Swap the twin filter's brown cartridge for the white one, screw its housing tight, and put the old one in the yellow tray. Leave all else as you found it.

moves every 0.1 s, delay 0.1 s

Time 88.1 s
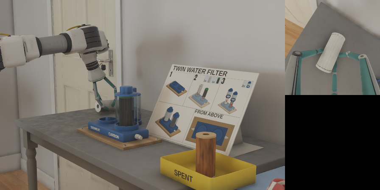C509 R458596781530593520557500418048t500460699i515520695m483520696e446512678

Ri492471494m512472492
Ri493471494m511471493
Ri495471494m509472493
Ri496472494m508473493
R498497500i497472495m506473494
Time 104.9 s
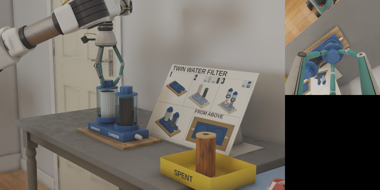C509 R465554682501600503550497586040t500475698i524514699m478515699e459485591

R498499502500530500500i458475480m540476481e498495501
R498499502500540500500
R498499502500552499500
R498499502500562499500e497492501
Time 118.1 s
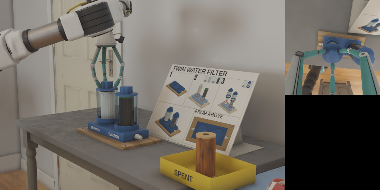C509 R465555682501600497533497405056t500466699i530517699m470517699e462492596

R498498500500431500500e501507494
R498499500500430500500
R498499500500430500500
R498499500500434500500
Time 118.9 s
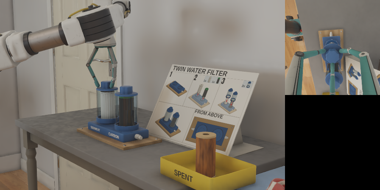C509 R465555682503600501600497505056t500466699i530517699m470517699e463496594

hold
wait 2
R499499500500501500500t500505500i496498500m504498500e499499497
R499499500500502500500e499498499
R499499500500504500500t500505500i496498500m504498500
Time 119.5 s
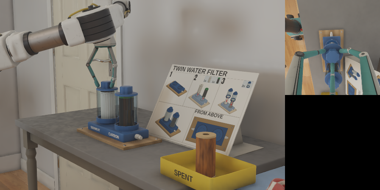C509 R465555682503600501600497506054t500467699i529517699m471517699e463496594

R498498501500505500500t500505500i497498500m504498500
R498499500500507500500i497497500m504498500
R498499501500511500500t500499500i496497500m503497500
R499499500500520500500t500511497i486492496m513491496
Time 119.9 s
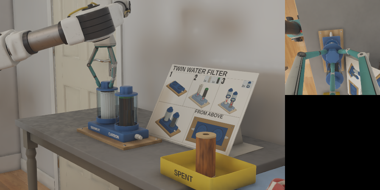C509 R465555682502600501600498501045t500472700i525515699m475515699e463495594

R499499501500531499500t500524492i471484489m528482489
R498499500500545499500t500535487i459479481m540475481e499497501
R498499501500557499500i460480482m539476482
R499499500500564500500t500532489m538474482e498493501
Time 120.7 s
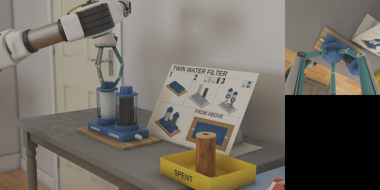C509 R465556682502600498551497414040t500474698i524513699m477515699e463493596

R499499499500570500500
R499499499500570500500i459481482m537473481
R498499499500570500500e498496497
R498498499500569500500
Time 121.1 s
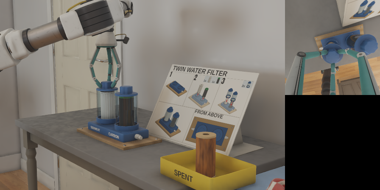C509 R466556682500600497475497403040t500474698i523513699m477515699e462491596

R498498499500569499500
R498499500500569500500e497495495
R498499500500570500500
R498498500500570500500
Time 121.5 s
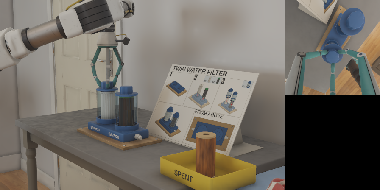C509 R466556682498600498414497449040t500474698i523513699m477515699e461489595

R497499500500570500500e496494494
R497498500500570500500
R497499500500569500500i459481482m538472481
R498499500500569500500
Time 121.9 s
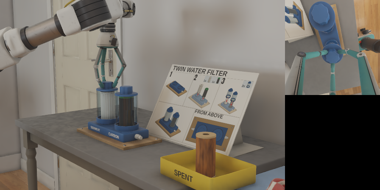C509 R466556682497600501403497525040t500474698i523513699m477514699e460487593

R498499501500569500500e496493496
R498499501500570500500
R498498501500566500500
R498498501500548500500
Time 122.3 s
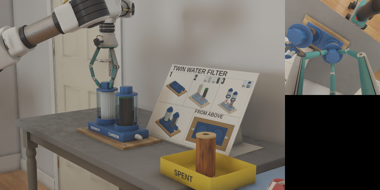C509 R465556682498600502449497586040t500474698i523514699m477514699e459484592

R498498501500527500500
hold
Rm540475481
hold
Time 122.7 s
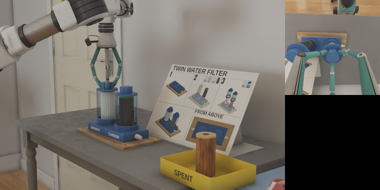C509 R465556682499600503488497599040t500474698i522515699m476513699e458483591

hold
R499498501500499500500t500516496i479489493m521487493
R499498501500497500500t500499500i500500501m500499500
R499498501500496500500i501500500m499500500
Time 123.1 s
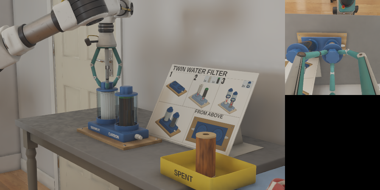C509 R465556682499600503488497599042t500473698i523515699m475513699e458483591

R499499501500495500500t500499500i501501500m499501500
R499499500500493500500t500499500i501501500m499501500
R499499500500489500500t500499500i502501500m498502500
R499499500500480500500t500495500i505502500m497503500
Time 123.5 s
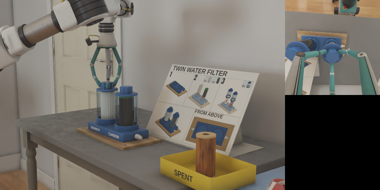C509 R465556682499600503482497598046t500470699i524516699m473514699e458483591

R498499500500469500500m497503500e502505500
R498499500500455500500t500496501i504501500
R498498500500443500500t500499501
R499499500500436499500e504508503
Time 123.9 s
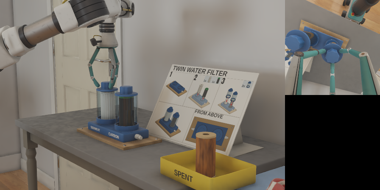C509 R465556682498600502448497585056t500465699i529518699m470517699e459484592

R499499501500432499500
R499499501500431499500
R498499501500431500500e504508504
R499499501500431500500
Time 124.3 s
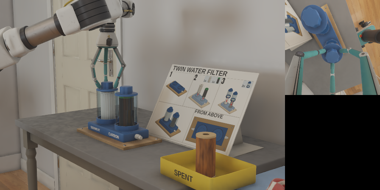C509 R465556682497600500403497526056t500465700i530517699m470517699e460487593

R498499500500431500500
R498498500500430500500e503506504
R498498500500430500500
R498499500500430500500
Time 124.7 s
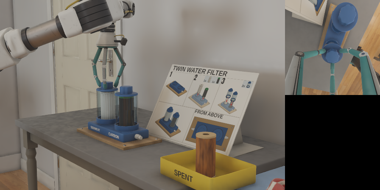C509 R465556682497600498414497450056t500465700i530517699m470517699e461489595

R498499501500431499500
R498499501500431500500e503508500
R498499500500431500500
R498498500500431500500e501504499
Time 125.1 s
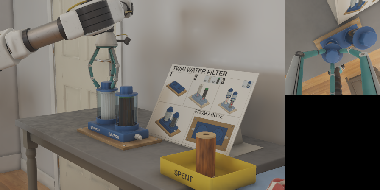C509 R465556682500600497474497403056t500465700i530517699m470517699e462491596

R498499500500431500500
R498498500500430500500
R498499500500430500500
R498499500500430500500e502510494
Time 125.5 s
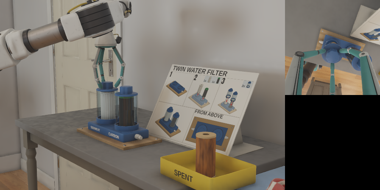C509 R465556682502600498550497414056t500465700i530517699m470517699e463492596

R499499499500431500500
R499498499500431500500e500506492
R498499499500431500500
R498499500500431500500
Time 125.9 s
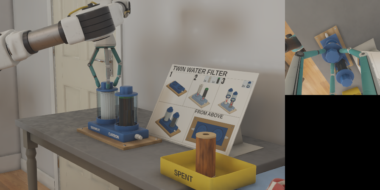C509 R465556682503600500597497474056t500465700i530517699m470517699e463495595

R498498500500434500500
R499498500500452500500
R499498500500473500500
hold
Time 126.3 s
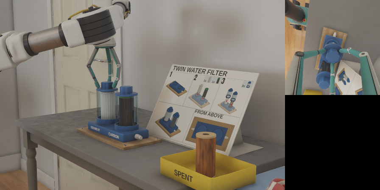C509 R465556682502600502592497540056t500465700i530517699m470517699e463497593

hold
hold
hold
R499499501500502500500t500505500i496498500m504498500
R498499501500503500500e499498497
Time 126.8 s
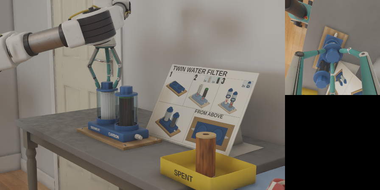C509 R465556682502600502590497544055t500467700i529517699m471517699e464498593

R498499500500504500500t500505500i496498500
R498499500500504500500t500505500i496498500m504498500
R498499500500507500500t500505500i496497500m504498500
R499499500500511500500t500500499
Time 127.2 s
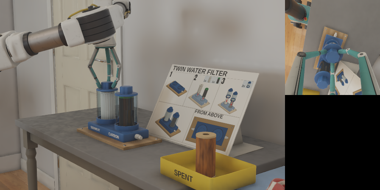C509 R465556682502600502591497540045t500472700i525515699m475515699e463497593

R499499501500520500500t500507498i492495498m508495498
R499499501500530500500t500520494i476488492m522486492
R498499501500545500500t500532489i462481484m535477484
R498499500500556500500t500534488i459480482m538475482e498493501
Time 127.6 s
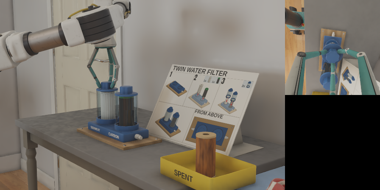C509 R465556682502600501598498517041t500473699i524512699m477515699e463497594

R499499500500564499500
R499498500500568499500t500532489i459480482m538474482
R499498500500569500500
R499498500500569500500m537473482e499495502
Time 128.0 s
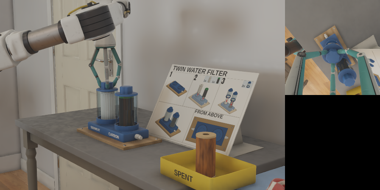C509 R465556682502600499580497441040t500474698i524512699m477515699e463494595

R499498500500569500500
R499498500500569500500
R499499500500569500500i459481482e498494500
R499499499500569500500
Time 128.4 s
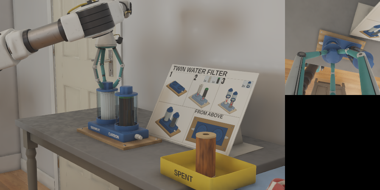C509 R465556682501600498525498403040t500474698i523512699m477515699e463493595

R498498499500569500500
R498498499500569500500
R498498499500569500500e498496499
R498498500499569500500
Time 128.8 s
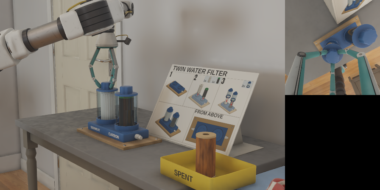C509 R466556682499600498442497419040t500474698i523513699m477514699e462491595

R498498500499569500500
R497499500500568500500i459482482m538473482e497495496
R497498500500563500500
R497498500500556499500
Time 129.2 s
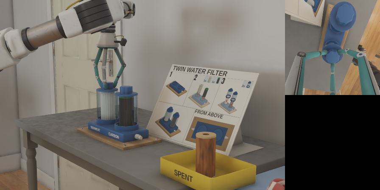C509 R466556682497600499404497473040t500474698i523513699m476514699e461489594

R497498500500549500500
R498498500500542500500
R498498501500536500500e498497497
R498498501500532500500
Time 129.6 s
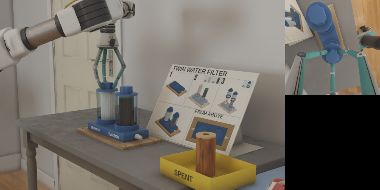C509 R466557682497600500404497527040t500474698i523513699m477514699e460488593

R497498501500529500500m537471481
R498498500500527500500i457484482m536470482
R498498500500525500500
R497498500500523500500t500532489i455487481m534469482
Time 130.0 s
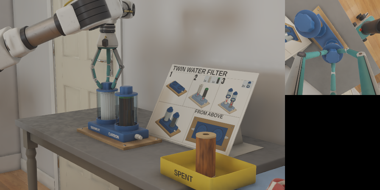C509 R466557682497600501417497556040t500474698i525511699m479516699e460486593

R497498500500522500500
R497498500500521500500i454489481m532467482
R497498500500521500500e498497498
R497498500500520500500i453491481m531465481
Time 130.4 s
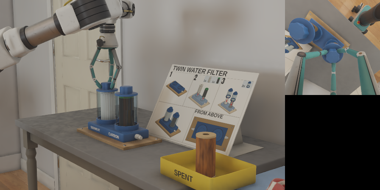C509 R466557682498600502432497573040t500474698i526509699m480517699e459486592

R497498500500519500500i452493481m530463481
R497498500500518500500i451495481m528460481
R497498500500514500500i450498482m527458481
Rt501532489i450500482m526456481
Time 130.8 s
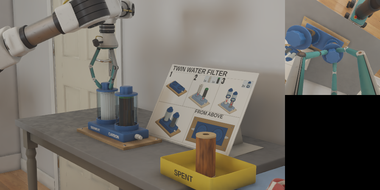C509 R466557682498600502447497585040t500474698i526506698m482520698e459485592

Ri450503483m525454481
Rt501532489i450505482m524452480
Rt501532489i449506483m523451480
R498498501
Rt501516496i475496493m518478492
Rt500499500i499500500m500500501
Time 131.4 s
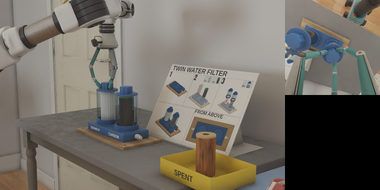C509 R466557682498600502450497586040t500474698i526505698m483521698e459485592

Ri501501500m499501500
Rt500499500i501502500m498500500
Rt500499500i501503500m498500500
Rt500499500i501502500m497500500
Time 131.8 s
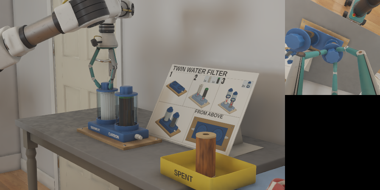C509 R465556682498600502451497587046t500471699i529505698m481523699e459484592

Rt500493500i504508500m491500500
Rt500491501i503509501m490498501
Rt500494501i502509501m492497501
Rt500499501i500505501m496497501
